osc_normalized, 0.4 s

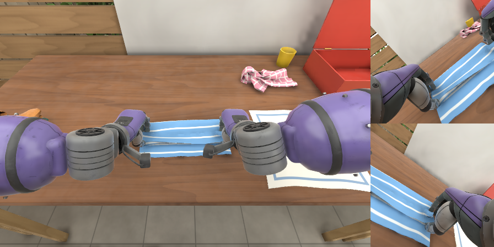R 498 -114 26, 24 -1 -97, 97 -3 24, 26, tips 15 26 124, 21 67 125, 4 67 125, -12 68 121. L 497 120 26, 29 -3 -96, -95 11 -29, 26, tips 15 -26 124, 21 -68 126, 4 -67 125, -13 -68 122. Base. Head 0 49. Camera 191 0 428, 66 0 -75, 0 -100 0

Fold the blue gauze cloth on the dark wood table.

[-0.098, -0.001, -0.003, 0.000, 0.120, -0.002, 0.46, 0.000, 0.000, 0.000, 0.000, 0.000, 0.000, 0.000, 0.000, 0.000, 0.000, 0.000, 0.000, -0.105, -0.001, -0.003, 0.026, 0.138, -0.002, 0.46, 0.000, 0.000, 0.000, 0.000, 0.000, 0.000, 0.000, 0.000, 0.000, 0.000, 0.000, 0.000, 0.000, 0.000, 0.000, 0.000, 0.000]
